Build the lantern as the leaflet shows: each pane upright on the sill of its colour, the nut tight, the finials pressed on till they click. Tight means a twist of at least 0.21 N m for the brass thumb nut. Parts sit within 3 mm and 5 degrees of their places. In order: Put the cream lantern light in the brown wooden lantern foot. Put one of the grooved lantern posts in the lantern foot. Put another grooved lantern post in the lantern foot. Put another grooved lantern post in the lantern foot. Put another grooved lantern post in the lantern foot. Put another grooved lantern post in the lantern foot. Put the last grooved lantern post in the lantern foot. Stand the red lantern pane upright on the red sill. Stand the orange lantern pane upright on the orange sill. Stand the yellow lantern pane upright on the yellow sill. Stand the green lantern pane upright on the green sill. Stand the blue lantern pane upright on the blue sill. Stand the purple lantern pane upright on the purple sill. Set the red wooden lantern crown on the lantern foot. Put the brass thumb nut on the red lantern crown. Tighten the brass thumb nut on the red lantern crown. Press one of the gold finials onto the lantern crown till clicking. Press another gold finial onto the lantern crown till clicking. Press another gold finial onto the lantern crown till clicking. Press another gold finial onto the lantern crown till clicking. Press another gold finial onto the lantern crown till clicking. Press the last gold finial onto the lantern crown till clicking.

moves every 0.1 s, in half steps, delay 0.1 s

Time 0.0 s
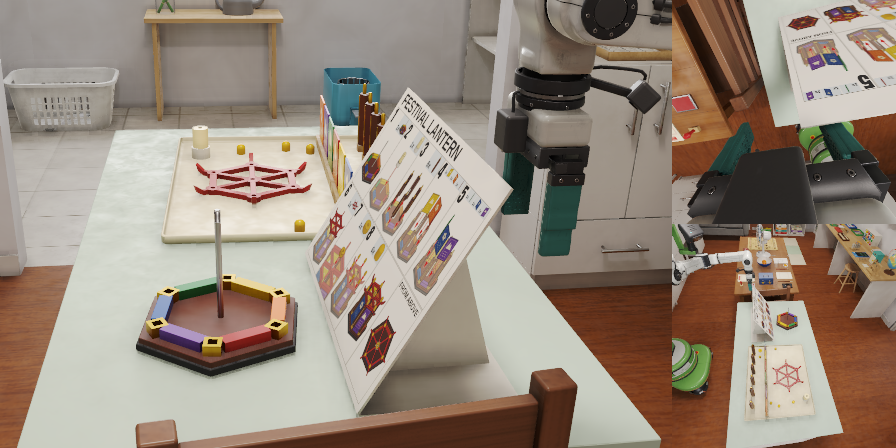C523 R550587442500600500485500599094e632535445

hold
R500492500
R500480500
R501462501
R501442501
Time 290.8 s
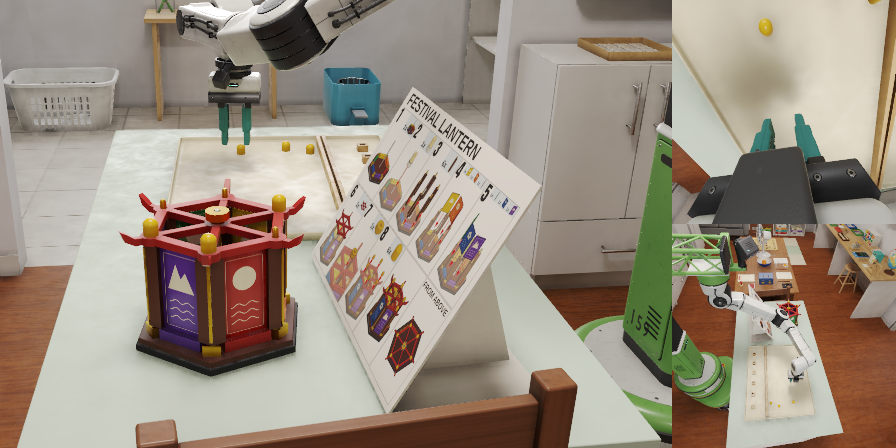C523 R453628637500600499600500502031e482558560

R495522595e499494599
R494518582e504492589
R495514568
R495512554
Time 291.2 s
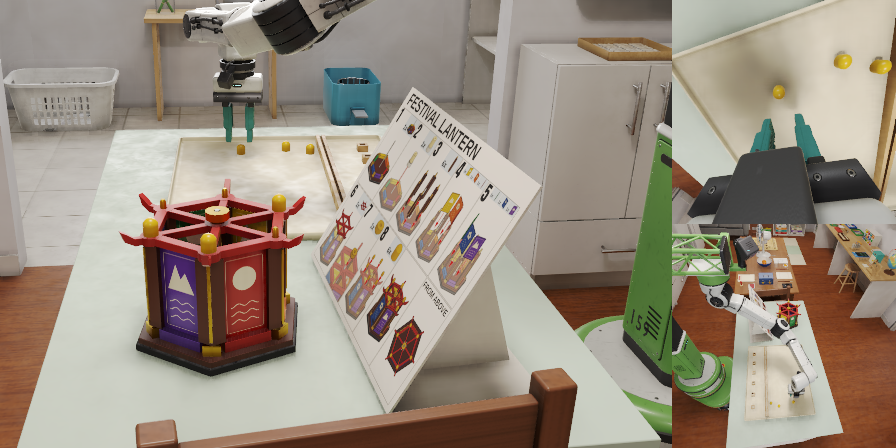C523 R453633659500600499600500502031e483557586

R496506531
hold
hold
hold
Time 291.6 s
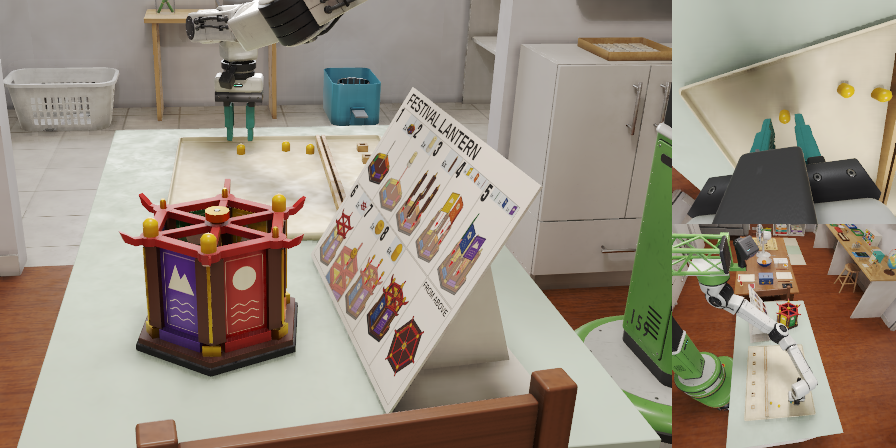C523 R452634665500600500600500502031e483556590

R500500500500498500500
hold
R500502500
R500510500
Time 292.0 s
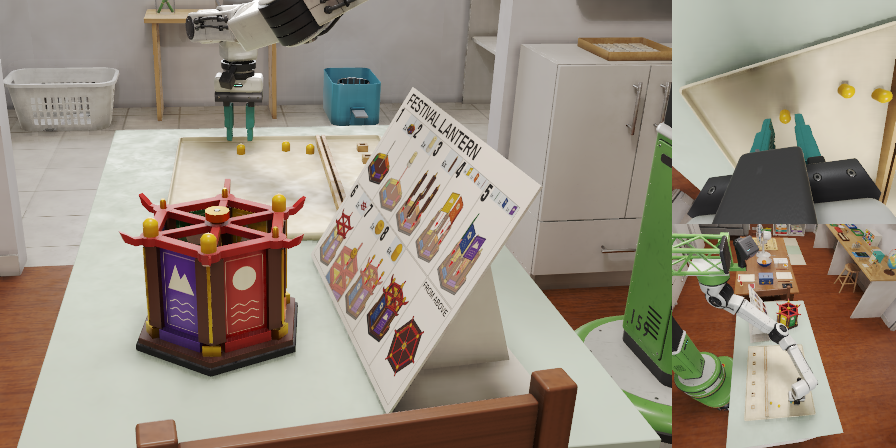C523 R452634665500600500600500503031e483556590

R501520499
R503524500
R503524500
R500522500
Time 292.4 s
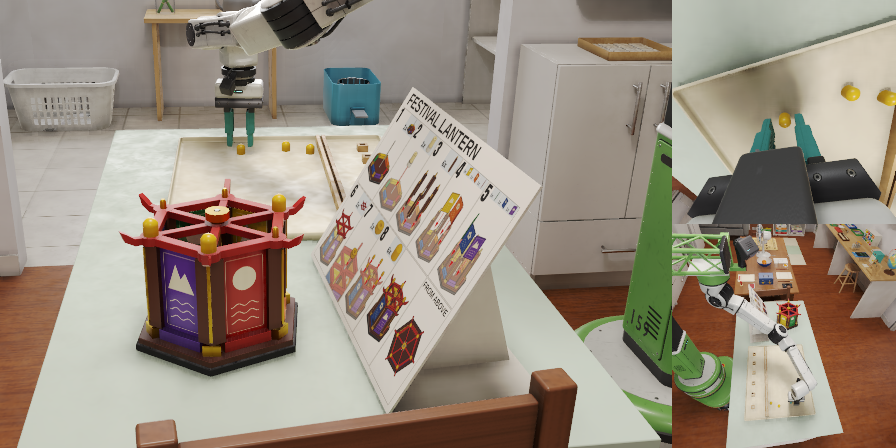C523 R452639665500600500600500503031e485558592

R500516500
hold
hold
R500500500500500500469
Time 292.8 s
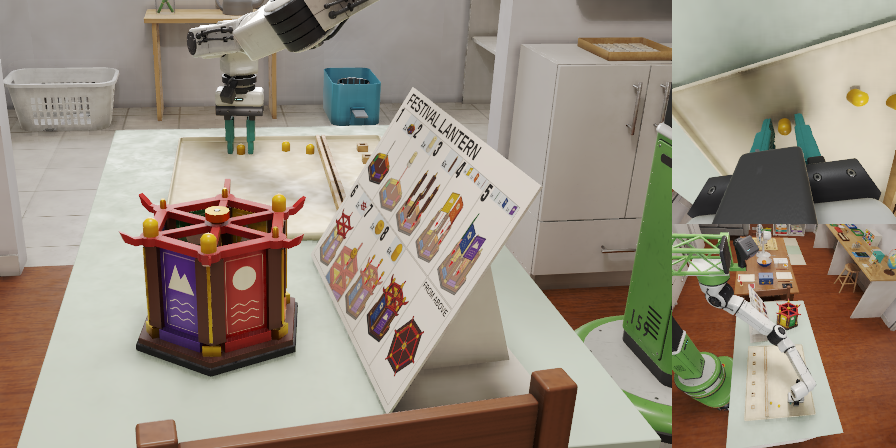C523 R452642665500600500600500503031e486559593

hold
hold
hold
hold
hold
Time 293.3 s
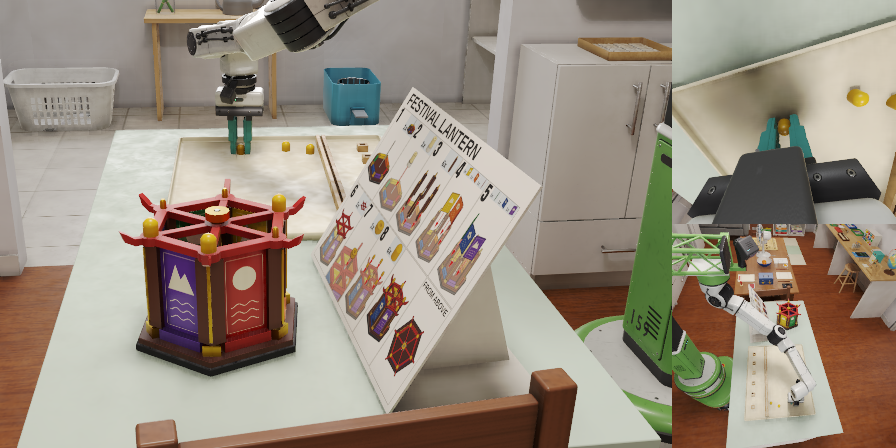C523 R452642665500600500600500503017e486559593

hold
hold
hold
R500498500
R500498503
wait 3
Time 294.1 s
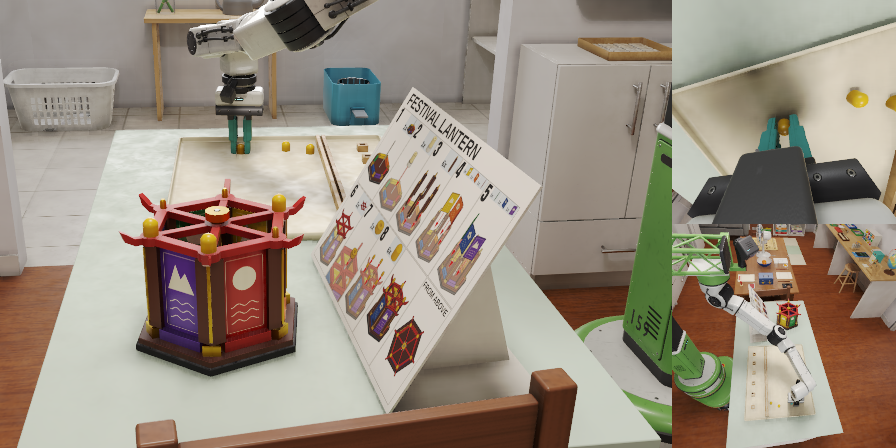C523 R452642665500600500600500503017e486559593

R502486496
R502470487
R502460460
R504460431e482500413
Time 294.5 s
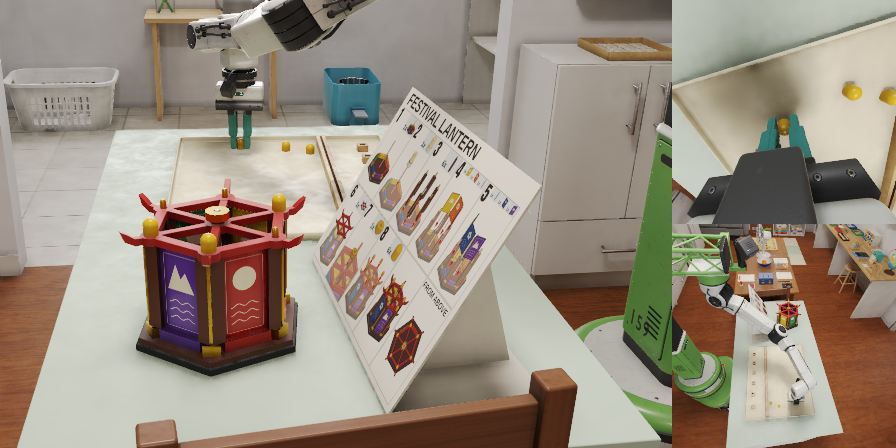C523 R453637663500600500600500503017e485558590

R506462410e487502395
R510464401e496502389
R511468397e503502391
R510470396
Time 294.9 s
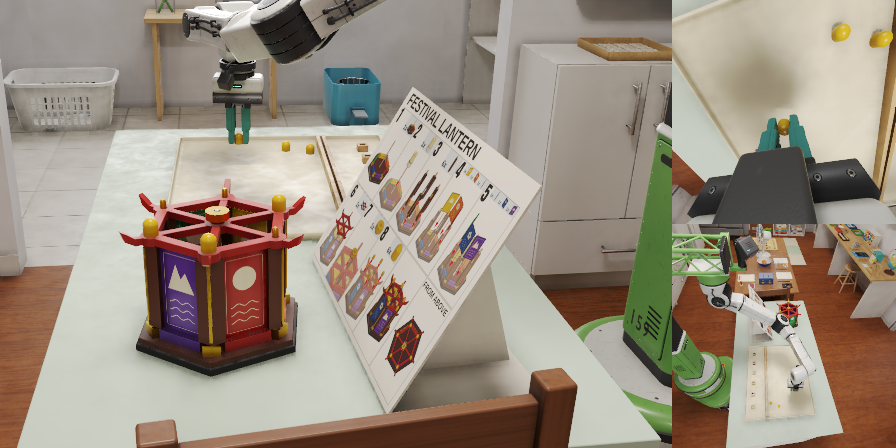C523 R454629644499600500600501503017e482559569

R508470394
R507470396
R508472394e525490403
R508472394e529486405
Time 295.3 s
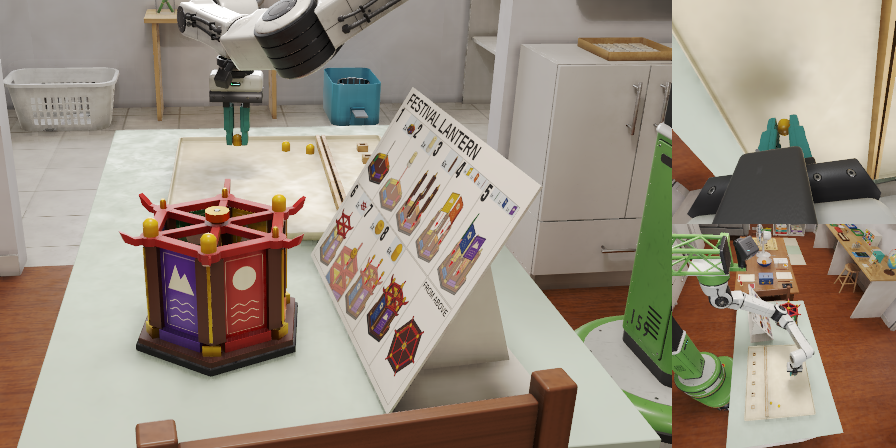C523 R456622619500600500600500503017e487558542

R508470394e533486406
R508472397e537486411
R507472396e542482415
R507470396499502499500
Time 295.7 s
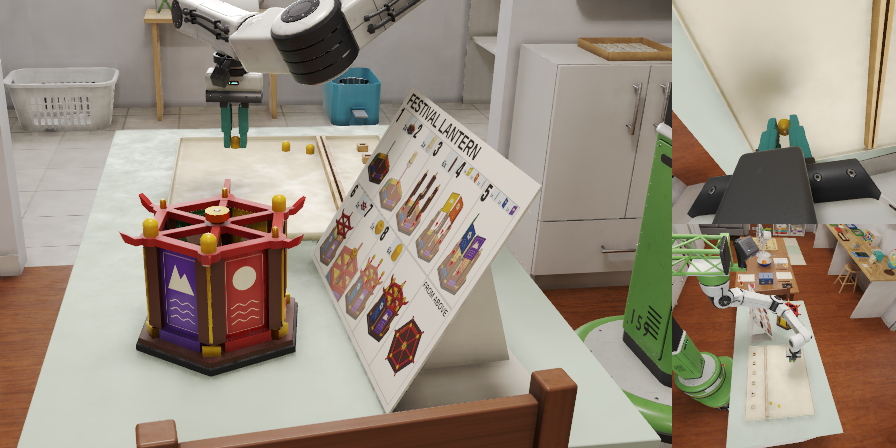C523 R457616596500600500600500503017e495555522

R508470397
R508470397
R508472397
R507472396e558470433
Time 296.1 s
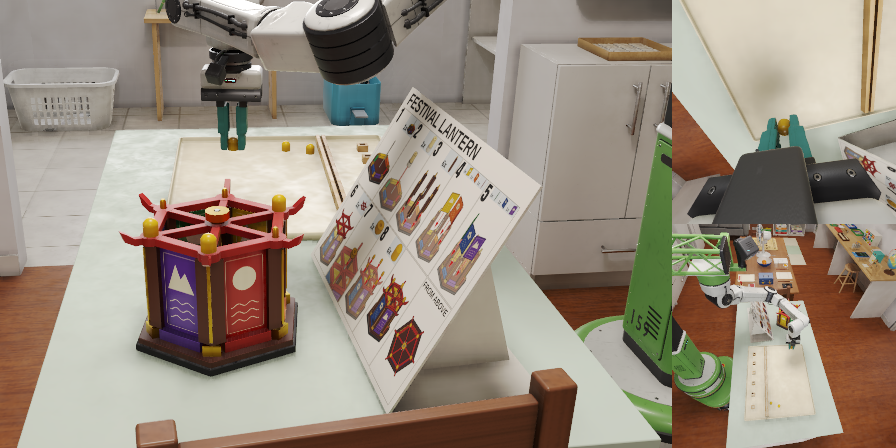C523 R459610574500600500600500502017e507551506

R508472397e559468437
R508470397e562472443
R508470397e561472449
R507470396e561468451
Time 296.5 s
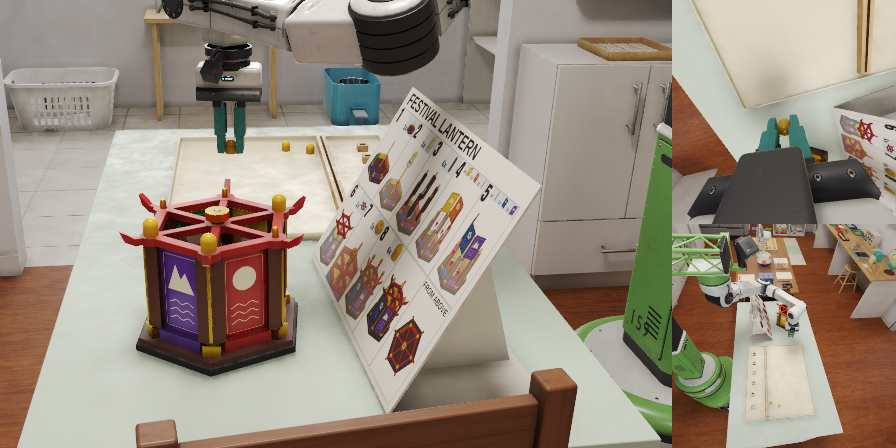C523 R460605554500600500600500502017e516546497

R508472397e560470458
R508472397e559472464
R507472396e558472468
R508474397500502500500e553472472
